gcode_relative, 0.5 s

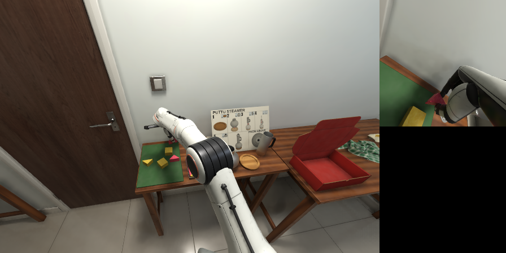R 702 478 883, 5 -17 -98, 96 28 0, 8, tips 22 44 176, 22 85 178, 9 62 93, -14 58 82, -30 58 75. Camera 27 182 1522, 78 21 -59, 26 -97 0

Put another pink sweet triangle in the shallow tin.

G91 G1 X-43.5 Y-59.6 Z31.1 A0.3 B0.0 C19.2 S0.0
M100 (middle) 0.1 0.6 -1.5
M100 (ring) 0.2 0.9 -0.9
M100 (little) -0.3 0.6 -1.1
